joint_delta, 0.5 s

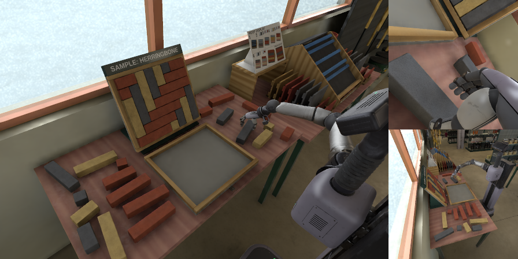R joints 96 71 72 82 -82 -42 -7, 566 -350 861, 0 0 -100, 96 27 0, 54, tips 13 6 104, 18 73 106, 3 72 105, -10 73 102. Torso joints 718. Base. Camera 95 619 1720, 51 -55 -66, -70 -71 6

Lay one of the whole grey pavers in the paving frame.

R470487487485503542497500t500500500i500500500m500500500r500499500
